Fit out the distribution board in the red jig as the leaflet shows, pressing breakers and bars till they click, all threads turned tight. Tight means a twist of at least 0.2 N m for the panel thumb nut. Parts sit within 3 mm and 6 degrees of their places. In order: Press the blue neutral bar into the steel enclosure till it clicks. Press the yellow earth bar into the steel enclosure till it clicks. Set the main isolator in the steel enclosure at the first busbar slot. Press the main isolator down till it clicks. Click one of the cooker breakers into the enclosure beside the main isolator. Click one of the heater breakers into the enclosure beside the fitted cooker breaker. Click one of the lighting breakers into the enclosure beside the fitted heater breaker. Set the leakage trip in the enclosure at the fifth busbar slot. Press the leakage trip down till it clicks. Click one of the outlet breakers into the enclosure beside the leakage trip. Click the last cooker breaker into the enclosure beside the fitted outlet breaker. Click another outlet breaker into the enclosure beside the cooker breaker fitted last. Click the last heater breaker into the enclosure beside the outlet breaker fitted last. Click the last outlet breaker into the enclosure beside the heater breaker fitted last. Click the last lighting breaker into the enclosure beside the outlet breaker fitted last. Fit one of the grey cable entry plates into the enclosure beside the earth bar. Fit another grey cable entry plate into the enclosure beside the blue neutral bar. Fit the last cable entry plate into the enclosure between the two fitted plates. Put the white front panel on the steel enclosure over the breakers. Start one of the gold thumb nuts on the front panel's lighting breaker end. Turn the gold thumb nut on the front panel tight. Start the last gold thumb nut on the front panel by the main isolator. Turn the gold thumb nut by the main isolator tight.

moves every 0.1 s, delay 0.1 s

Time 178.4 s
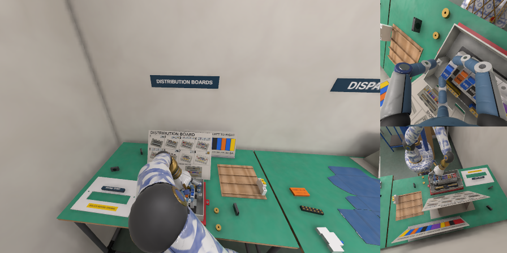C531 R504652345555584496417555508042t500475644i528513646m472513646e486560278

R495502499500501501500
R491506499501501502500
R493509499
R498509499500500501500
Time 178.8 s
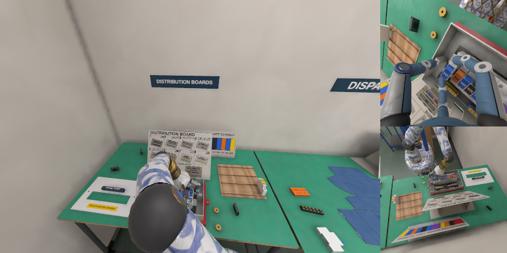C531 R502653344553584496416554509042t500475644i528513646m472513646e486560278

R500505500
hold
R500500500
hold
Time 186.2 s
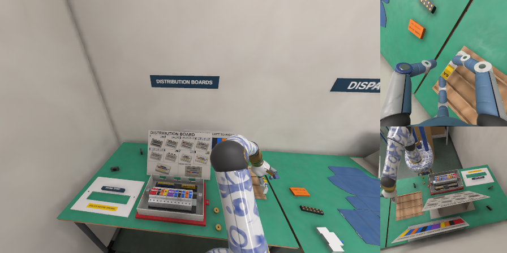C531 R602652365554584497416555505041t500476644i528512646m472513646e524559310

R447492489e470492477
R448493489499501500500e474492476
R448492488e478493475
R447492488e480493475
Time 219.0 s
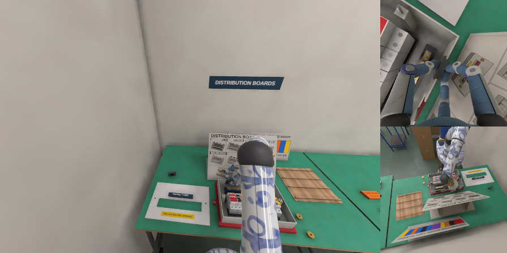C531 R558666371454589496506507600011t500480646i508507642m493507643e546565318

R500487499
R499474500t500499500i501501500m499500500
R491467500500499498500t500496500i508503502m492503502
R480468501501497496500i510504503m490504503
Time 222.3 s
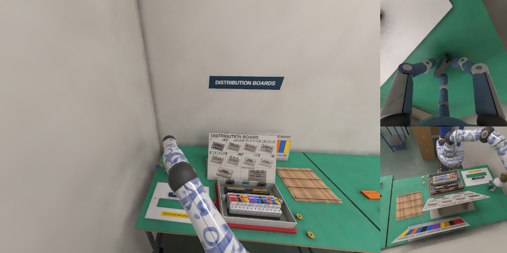C531 R469674392500600500479500598034t500475647i521513646m479513647e493588317

Rt500504500i497498500m503498500
Rt500505498i493496498m507496497
Rt500502500i499499500m502499500
Rt500505500i497498500m504498500
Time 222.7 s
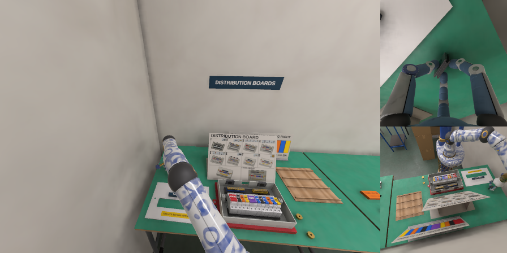C531 R469674392500600500478500598023t500481646i517510646m483510646e493588317

Rt500498501i498498501
Rt500498500i497498500m501499500
Rt500505498i496497498m504497498
Rt500513495i489493493m512493493
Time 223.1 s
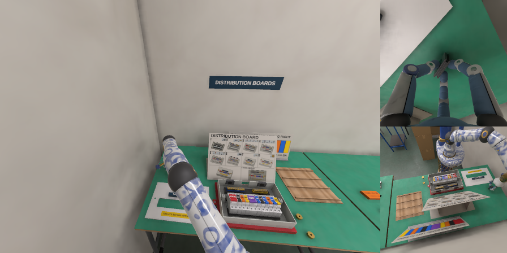C531 R469674392500600500478500598019t500481647i514508647m486508647e493588317

Rt500518491i483490488m518489488
Rt500517492i484489489m517489489
R501498499i489490492m511489492
R507490498t500517492i492489494m508488494
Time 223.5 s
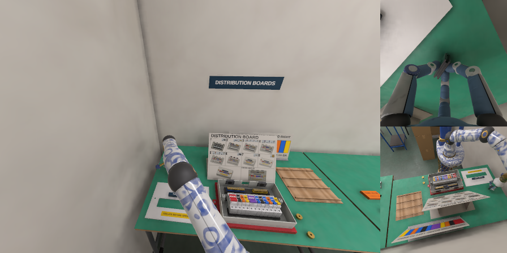C531 R469674392500600500478500598008t500485646i507508643m494508643e493588317

R515483495
R530483491t500517491m507488493
R542487487e511468486
R548489485i493488493m507487493e513469486
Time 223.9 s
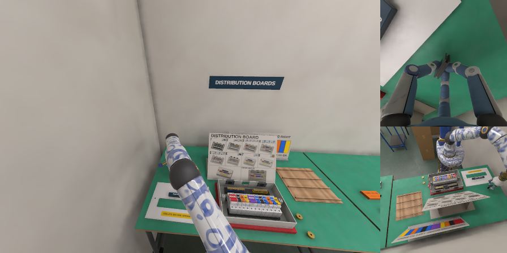C531 R476668390500600500478500598007t500485646i507507643m494508643e496580314

R549489484e517471487
R550489484e519474488
R549489484i494488494m506486494
R550489485
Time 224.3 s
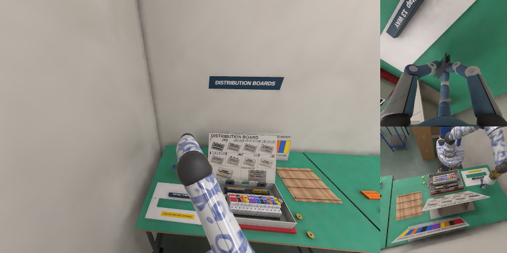C531 R497664384499600501478499598007t500485646i507507643m494507643e503567309

R550489486
R550489486
R549489487499502500500t500518490i495487494m505486493
R551488489499503501500
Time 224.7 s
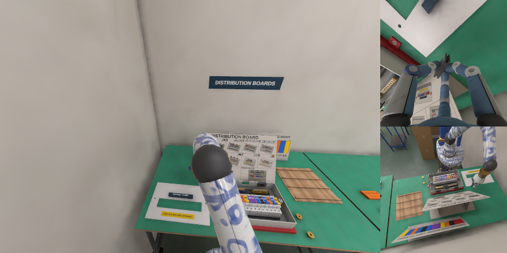C531 R519659377499600500479499598007t500484646i507507643m494507644e513558304

R551488492498505502500e520494499
R551489494498506502500i495488495m504486494
R551489496498507503500
R552488496497508503500
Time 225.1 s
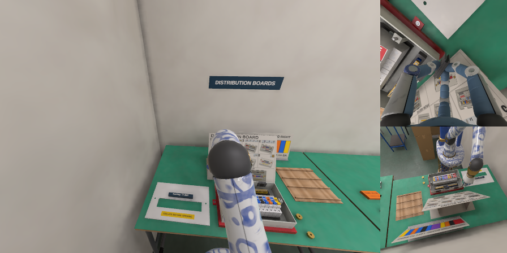C531 R541653374496600499485501599007t500484646i507507643m494507644e523554304

R552489496497508503500i496487495m503486494
R551489496498508504500
R551490496498508504500
R549497496498507503500t500519489i497487495m502486495
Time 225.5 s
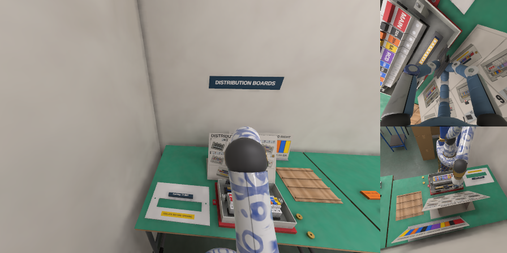C531 R564648372490599496497504600007t500484647i507506644m494507644e534555307

R543505497498506502500e520513515
R525514499499504501500
R508519500t500520489i498487496m501486495
R501514500
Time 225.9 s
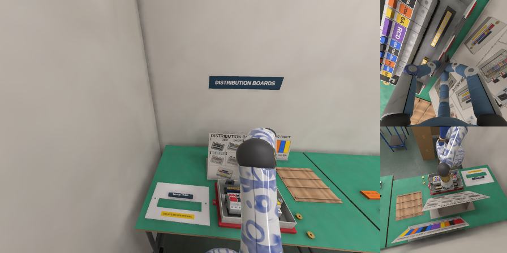C531 R580650371486599494506507600007t500484646i507506644m494506644e543560313

hold
hold
hold
R499500499500500501500
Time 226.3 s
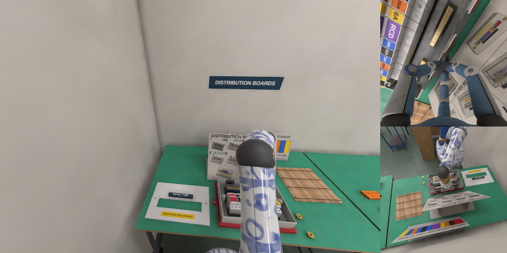C531 R581654371486599494506507600007t500484646i507506644m493506644e543561314

R498502497501501502500
R498503496
R499504498
R500505500
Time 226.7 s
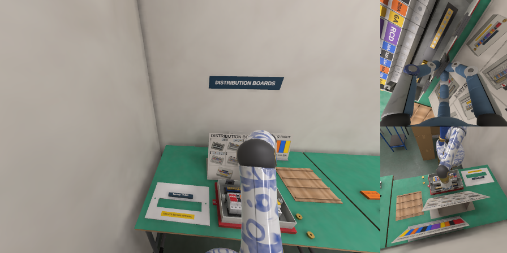C531 R580655370484599495507506600007t500484646i507506644m493506644e543561314

R501504500
R502502499500500499500
R500502500500500494500
R496504500499501488500
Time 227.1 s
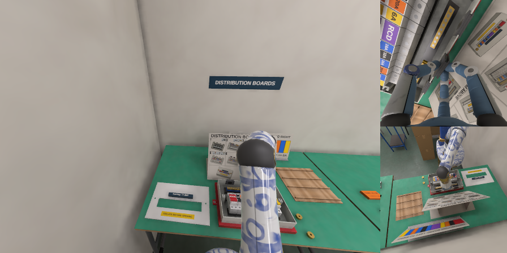C531 R581657370486599495507506600007t500484646i507506644m493506644e543561314

R496504500499501489500
R498504500
R500504500
R499505500
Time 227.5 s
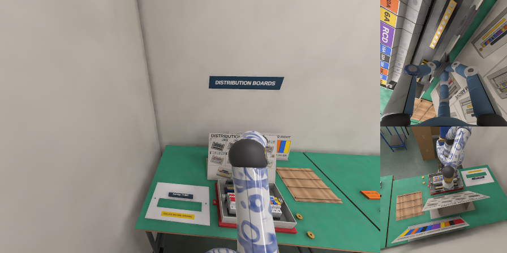C531 R580658370498600495508506599007t500484646i507506644m493506644e538560313

R499505500
R500505500
R500505500
R500506500
